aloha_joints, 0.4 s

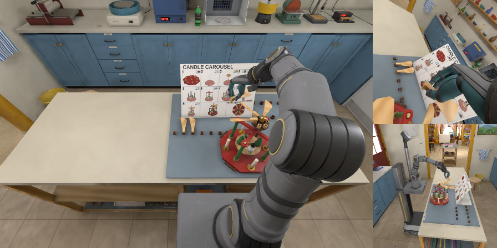R joints 7 9 -10 96 35 58 -64, 498 -35 293, -5 1 -100, 83 56 -4, 7, tips 13 28 104, 20 48 105, 5 48 106. Torso joints 576. Base. Head 0 52. Camera 15 159 722, 62 0 -78, 0 -100 0
[0.127, 0.154, -0.174, 1.678, 0.610, 1.011, -1.122, 0.09, 0.013, 0.028, 0.104, 0.020, 0.048, 0.105, 0.005, 0.048, 0.106, 0.576, 0.000, 0.000, 0.000, 0.002, 0.901]

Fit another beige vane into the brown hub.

[0.233, -0.003, -0.299, 1.780, 0.495, 0.979, -0.936, 0.00, 0.014, 0.041, 0.100, 0.018, 0.042, 0.103, 0.005, 0.042, 0.103, 0.576, 0.000, 0.000, 0.000, 0.000, 0.900]
